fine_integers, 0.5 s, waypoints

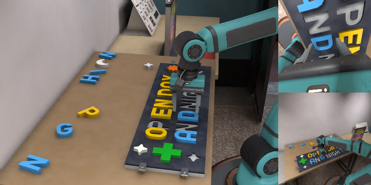R 378 122 60, 0 0 -100, 100 -8 0, 66. Base. Camera 419 1253 718, 9 -88 -47, -99 -10 0
37784,12198,6013,-23034,-21358,-14,6582,0,0,0

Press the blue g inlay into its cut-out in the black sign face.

55852,16850,7209,-20948,-23378,44,6582,2,1,0
